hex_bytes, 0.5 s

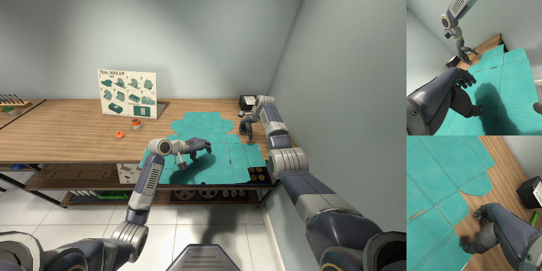R 251 564 568, 11 94 -33, -30 34 89, 71, tips 15 4 124, 21 90 125, 4 90 125, -12 91 122, -28 93 108. L -3 539 402, 28 95 17, -79 32 -52, 60, tips 15 -10 124, 21 -84 125, 4 -84 125, -12 -85 122, -27 -87 109. Base. Head 0 45. Camera 596, 0 71 71, 100 0 0

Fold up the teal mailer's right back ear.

8EB8417F380080080041580080080080080080080080080080080080080080080086B8629A781D810868603800800800800800800800800800800800800800800800800800800800800
